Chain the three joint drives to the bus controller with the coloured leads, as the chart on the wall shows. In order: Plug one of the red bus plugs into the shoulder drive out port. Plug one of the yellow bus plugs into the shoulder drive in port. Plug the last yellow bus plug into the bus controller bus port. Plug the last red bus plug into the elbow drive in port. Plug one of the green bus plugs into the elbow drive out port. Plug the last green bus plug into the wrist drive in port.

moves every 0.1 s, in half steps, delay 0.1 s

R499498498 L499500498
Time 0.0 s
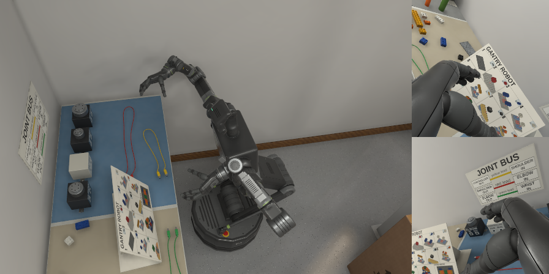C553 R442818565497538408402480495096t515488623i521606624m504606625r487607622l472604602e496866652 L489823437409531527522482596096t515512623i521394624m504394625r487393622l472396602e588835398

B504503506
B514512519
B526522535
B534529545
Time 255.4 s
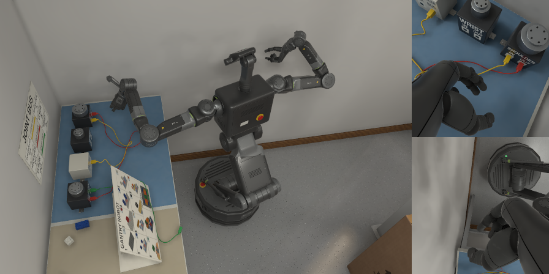C553 R603830664409528530523595481018t515524624i515570626m506543574r490540566l479539560e687846629 L385861592481573566549449571038t515480624i524427625m506427626r490459566l478461560e439839512

R508504506477532504500 L573472575505540503500
R506504508478532505500 L574470576504540505500
R506504508477532506500 L574470579504542505500
R506506508475532505500 L574472576504542505500
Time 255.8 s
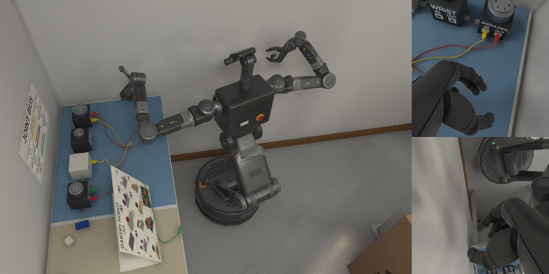C553 R605831665416531545513591462018t515524624i515570626m506543574r490540566l479539560e687845627 L400855607498570571568449553038t515480624i524427625m506427626r490459566l478461560e437837515

R507506505475530505500 L576474569504540505500
R508504504475532505500 L581476560503540503500
R507504502478532505500 L584480547501540504500
R507504502477532504500e502500499 L589482538502542506500
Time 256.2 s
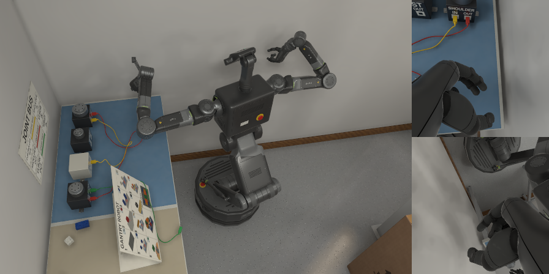C553 R607833667426537557500584445018t515524624i515570626m506543574r490540566l479539560e688845626 L417850620515569571581450531038t515480624i524427625m506427626r490459566l478461560e435835521

R507506502477530504500 L589486532502542506500
R507504502475530505500 L592486530501542507500
R507506502477532506500 L594488531501540507500
R506504501477532506500 L592486530501540507500
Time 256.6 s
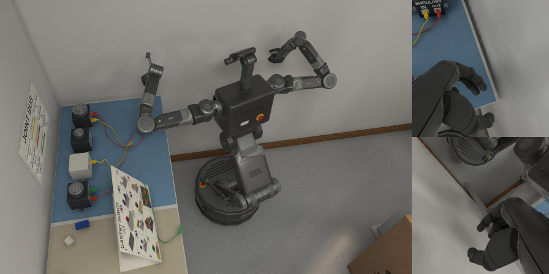C553 R609834667438544565484574435018t515524624i515570626m506543574r490540566l479539560e688844626 L436848626531570565589455506038t515480624i524427625m506427626r490459566l478461560e434833524

R506506501477530504500 L592486530499540506500e492480528
R504504499480526504500e500500500 L581486526501536504500e495478528
R504504499484522503500 L565490521501528504500e495480522
R503502500488514502500 L540496514500518503500
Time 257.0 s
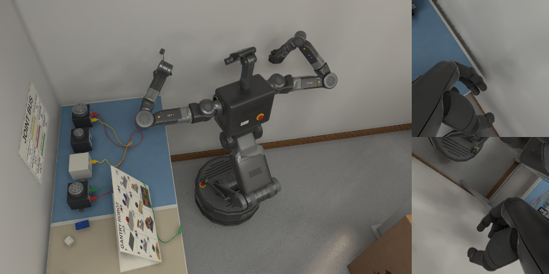C553 R610835666450552569468563429018t515524624i515570626m506543574r490540566l479539560e688843625 L454845630543571555589458483038t515480624i524427625m506427626r490459566l478461560e432829530

L518496509
hold
R498500501500500500500 L498500501
hold
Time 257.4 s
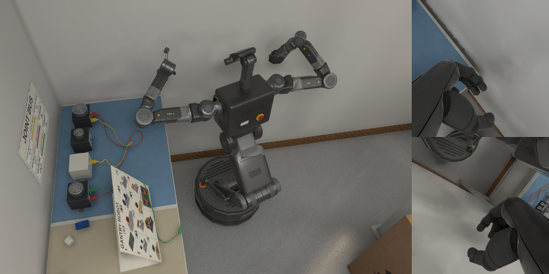C553 R611836666453555569465560428018t515524624i515570626m506543574r490540566l479539560e688844625 L458845632546572553589459478038t515480624i524427625m506427626r490459566l478461560e431828532

hold
L498500501500502500500
R498500504
R498502507
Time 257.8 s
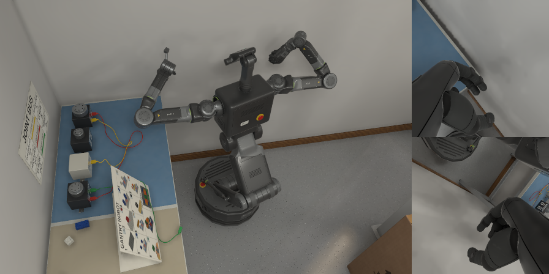C553 R611836666453554569465560428018t515524624i515570626m506543574r490540566l479539560e688844625 L458845631546572553589459478038t515480624i524427625m506427626r490459566l478461560e431828532

hold
hold
hold
B500500501
B498503508
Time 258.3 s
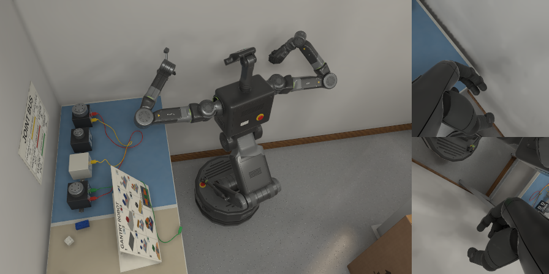C553 R611836667453554569465560428018t515524624i515570626m506543574r490540566l479539560e688844625 L458845631546572552589459478038t515480624i524427625m506427626r490459566l478461560e431828532

B494508519
B490513531
B486518542
B483522553
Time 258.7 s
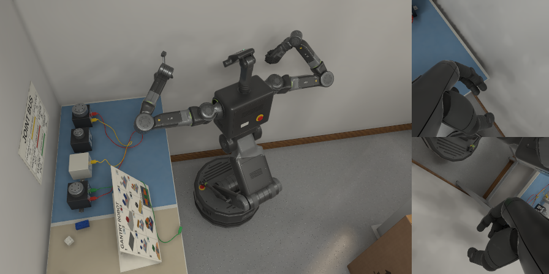C553 R603836666448555566469560426018t515524624i515570626m506543574r490540566l479539560e684844628 L453845621543572555590459483038t515480624i524427625m506427626r490459566l478461560e432828522

B479526562
B477529569
B475530573
B474532578
